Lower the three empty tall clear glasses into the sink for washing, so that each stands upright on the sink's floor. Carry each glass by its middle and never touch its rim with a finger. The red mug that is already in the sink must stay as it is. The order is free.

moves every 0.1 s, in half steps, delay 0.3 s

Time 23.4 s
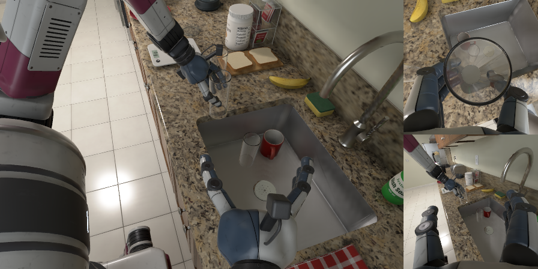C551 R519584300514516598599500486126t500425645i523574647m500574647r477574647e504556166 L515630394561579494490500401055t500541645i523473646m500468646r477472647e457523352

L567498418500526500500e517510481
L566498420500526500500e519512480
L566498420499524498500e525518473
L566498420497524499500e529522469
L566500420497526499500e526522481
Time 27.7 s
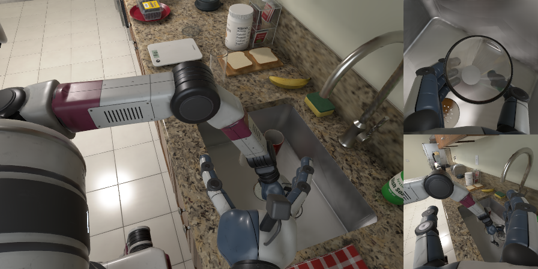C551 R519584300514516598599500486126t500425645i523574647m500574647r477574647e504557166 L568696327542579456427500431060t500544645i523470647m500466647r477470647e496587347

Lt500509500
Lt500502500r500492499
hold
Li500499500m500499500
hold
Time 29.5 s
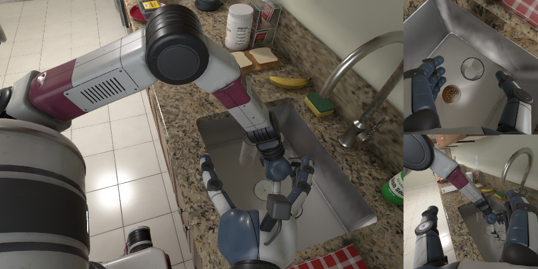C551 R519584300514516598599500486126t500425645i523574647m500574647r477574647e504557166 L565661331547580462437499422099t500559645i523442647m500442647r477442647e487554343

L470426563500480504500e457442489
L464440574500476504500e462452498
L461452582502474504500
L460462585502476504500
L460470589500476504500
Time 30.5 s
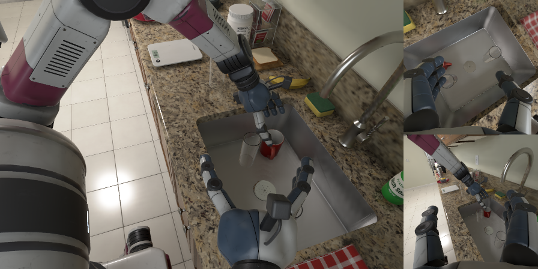C551 R519584300514516598599500486126t500425645i523574647m500574647r477574647e504557166 L548631368554583482473497404099t500559645i523442647m500442647r477442647e469531343

L459476592502476504500e492494511
L458474590502476504500
L460474589502474504500
L460474589502474504500
L458474590502474504500
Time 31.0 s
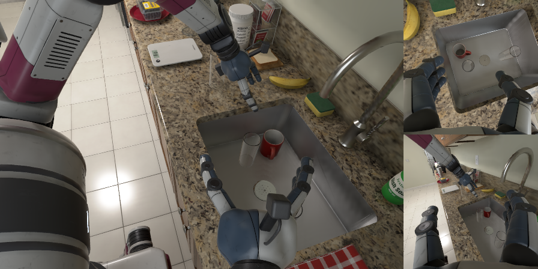C551 R519584300514516598599500486126t500425645i523574647m500574647r477574647e504557166 L537624393553585495496497400099t500559645i523442647m500442647r477442647e464527347

L458474590502474504500e504508514
L460476589502474504500
L461482591503474505500
L459490592502474504500
L460504589502476504500
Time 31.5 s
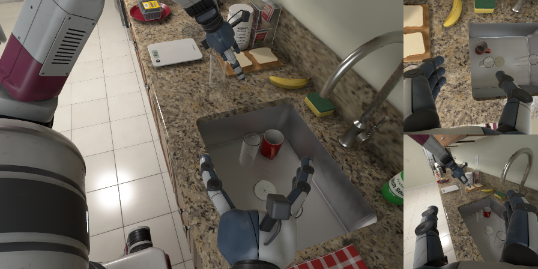C551 R519584300514516598599500486126t500425645i523574647m500574647r477574647e504557166 L525616420549586510523498403099t500559645i523442647m500442647r477442647e463528353

L464516583502476504500
L471522565502480504500
L479522545501486502500e511522524
L489514523
L497504508
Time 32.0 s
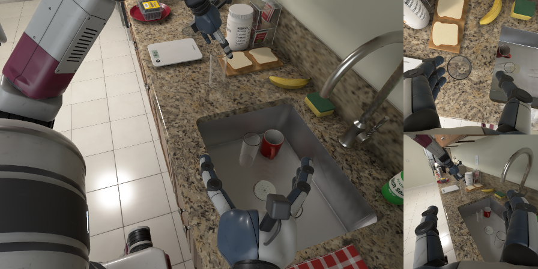C551 R519584300514516598599500486126t500425645i523574647m500574647r477574647e504557166 L516617442543588519542499409099t500559645i523442647m500442647r477442647e464532362

hold
hold
L502516499501500497500t500495500i500503500m500504500r500504500
L505534502504500494500i500504500m500505500
L506552504507500490500t500495500i500504500r500505500
L504564505507500488500t500499500i500501500m500501500r500501500
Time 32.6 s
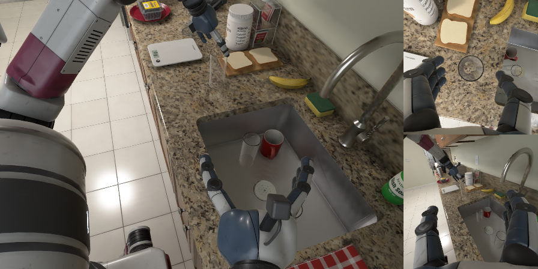C551 R519584300514516598599500486126t500425645i523574647m500574647r477574647e504557166 L514620446542588522546500411099t500559645i523442647m500442647r477442647e466535365

L504570503507500488500t500493500i500503500m500503500r500504500
L504570503506500489500t500501500i500501500m500501500r500501500e465514558
L503556501505500491500t500493500i500505500m500506500r500506500e467516553
L500542500503500492500t500501500i500501500m500501500r500500499e467512547
L500528500504500494500t500495500i500503500m500503500r500503500e470510539
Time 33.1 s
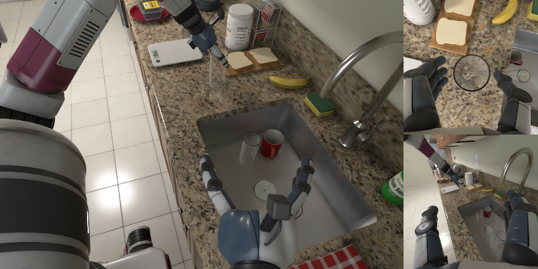C551 R519584300514516598599500486126t500425645i523574647m500574647r477574647e504557166 L515634447550583526546500411090t500554645i523446647m500447647r477447647e461537375

L500520500503500496500t500503500i500499500m500498500r500498500e474508530
hold
hold
L500500500
hold
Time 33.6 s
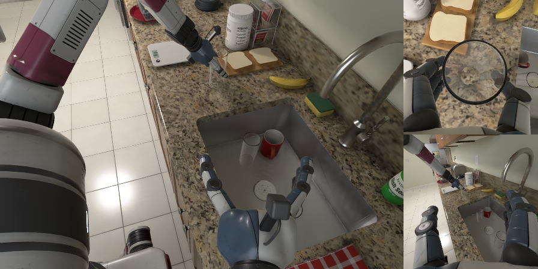C551 R519584300514516598599500486126t500425645i523574647m500574647r477574647e504557166 L516645448555579529546500411083t500551645i523449647m500450647r477450646e453540387

Lt500495500i500504500m500504500r500504500
Lt500494500m500505500r500505500
Li500505500r500505500
Li500505500m500505500r500505500
Li500505500m500505500r500505500
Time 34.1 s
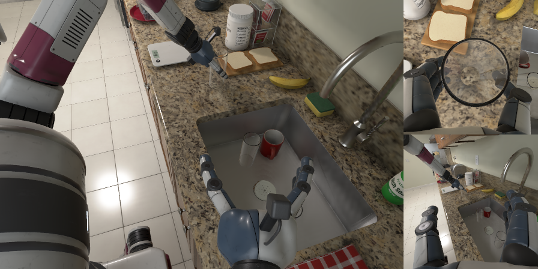C551 R519584300514516598599500486126t500425645i523574647m500574647r477574647e504557166 L516645448555579529546500411084t500552645i523450647m500450647r477450647e453541387

Li500505500m500505500r500505500
Lt500497500i500505500m500505500r500505500
Li500505500m500505500r500505500
Lt500496500i500505500m500505500r500505500
Lt500496500i500505500m500505500r500505500
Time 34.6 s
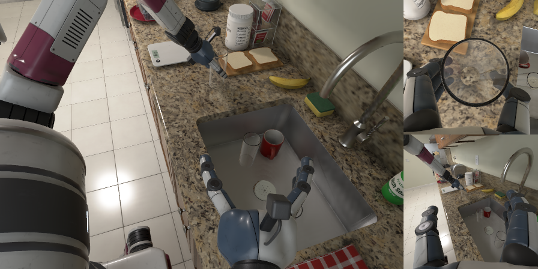C551 R519584300514516598599500486126t500425645i523574647m500574647r477574647e504557166 L516645448555579529546500411073t500548645i523457647m500457647r477457647e453541387

Lt500496500i500505500m500505500r500505500
Lt500495500i500505500m500505500r500505500
Lt500495500i500505500m500505500r500505500
Lt500495500i500505500m500499500r500505500
Lt500500499i500505500m500499500r500505500
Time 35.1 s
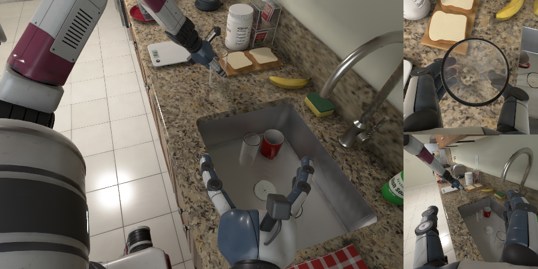C551 R519584300514516598599500486126t500425645i523574647m500574647r477574647e504557166 L516645448555579529546500411062t500543645i523464647m500464647r477464647e453541387

Lt500501500i500505500r500500499
Li500505500r500499500
Li500506500
Lt500495499i500502499m500502499r500502500
Lt500486498i500506498m500507499r500507499
Lt500478496i500510497m500511498r500511498
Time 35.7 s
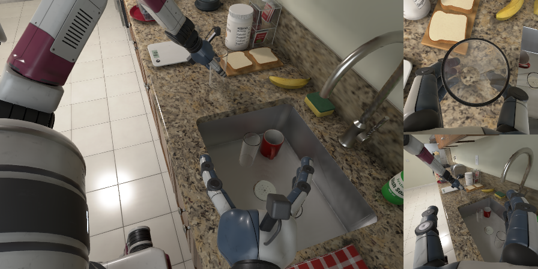C551 R519584300514516598599500486126t500425645i523574647m500574647r477574647e504557166 L516645448555579529546500411061t500542645i523471647m500463647r477467646e453541387

Lt500478496i500512497m500512499r500512498
L499496498t500477495i500513497m500513498r500513497
L499480498i500513497
L502458495500502500500
L509438476500508500500
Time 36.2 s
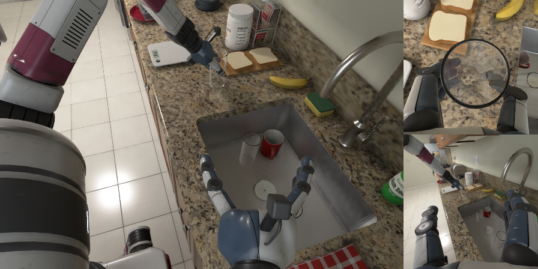C551 R519584300514516598599500486126t500425645i523574647m500574647r477574647e504557166 L516645447555579529546500411056t500539645i523473646m500465647r477468646e453540387

L514430454500514500500
L522446430500524500500
L527472412500530500500e492470464
L531490401500532500500e493478475
L532496399500534500500e493484481
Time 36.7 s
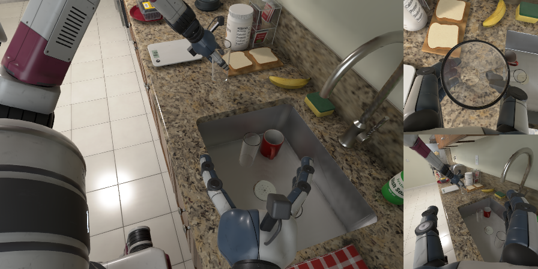C551 R519584300514516598599500486126t500425645i523574647m500574647r477574647e504557166 L519631438558579522536500407055t500539645i523473646m500466646r477469646e453531376

L532498399500536500500e498488481
L532500399497536499500e502492481
L533500401497534499500e506492480
L533498401498534501500
L532498399500534500500
